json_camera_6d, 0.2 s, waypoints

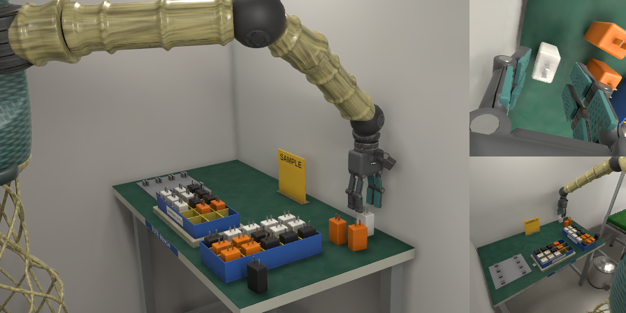R 352 123 1513, 4 96 29, -88 17 -43, 52. Base. Camera 674, -5 -95 -29
{"arm": {"position": [0.352, 0.123, 1.513], "rotation": [0.466, 0.239, -0.852, -0.884, 0.172, -0.435], "gripper": 0.052}, "base": [0.000, 0.000, 0.000]}

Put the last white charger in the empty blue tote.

{"arm": {"position": [0.354, 0.143, 1.519], "rotation": [0.457, 0.241, -0.856, -0.888, 0.171, -0.426], "gripper": 0.052}, "base": [0.000, 0.000, 0.000]}
